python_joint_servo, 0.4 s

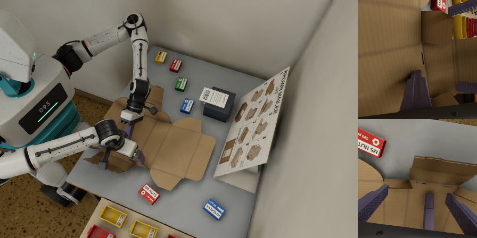R joints 127 7 -116 73 139 -78 138, 471 24 90, -5 17 -98, -99 -12 3, 127. L joints 114 56 -116 118 127 -40 49, 422 66 17, 9 -71 -70, 8 -69 72, 0. Torso joints 208. Base. Camera 823 -247 1010, -24 47 -85, 87 49 3
right.servo_j([2.211, 0.120, -2.016, 1.282, 2.423, -1.355, 2.412])
right.gripper.move(0.127)
left.servo_j([1.989, 0.980, -2.021, 2.056, 2.225, -0.693, 0.852])
left.gripper.move(0.000)
torso.move(0.208)
base.move(0.000, 0.000, 0.000)

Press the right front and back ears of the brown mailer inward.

right.servo_j([2.175, 0.113, -1.949, 1.233, 2.480, -1.512, 2.445])
right.gripper.move(0.125)
left.servo_j([1.986, 0.971, -2.030, 2.051, 2.218, -0.697, 0.857])
left.gripper.move(0.001)
